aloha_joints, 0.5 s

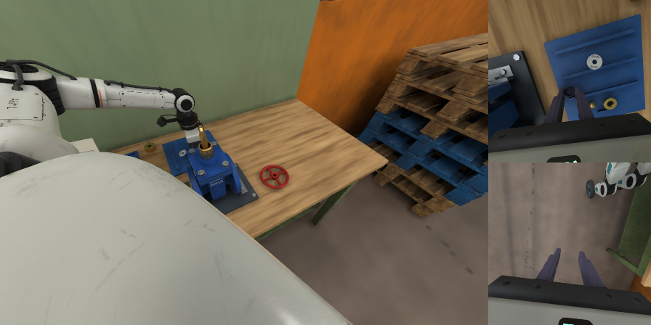R joints -9 125 1 71 126 -93 8, 382 -588 1128, 0 0 -100, 40 92 0, 45. L joints 108 85 -130 97 89 -68 -15, 373 508 811, 0 0 -100, 46 89 0, 25. Torso joints 357. Base. Head 40 49. Camera 130 50 1323, 50 43 -75, 64 -76 0
[1.883, 1.476, -2.266, 1.700, 1.549, -1.184, -0.259, 0.20, -0.149, 2.190, 0.013, 1.233, 2.200, -1.626, 0.147, 0.35, 0.357, 0.000, 0.000, 0.000, 0.700, 0.850]

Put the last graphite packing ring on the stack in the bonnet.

[2.005, 1.505, -2.095, 1.806, 1.576, -1.476, -0.185, 0.17, -0.149, 2.190, 0.013, 1.233, 2.200, -1.626, 0.146, 0.35, 0.357, 0.000, 0.000, 0.000, 0.700, 0.850]
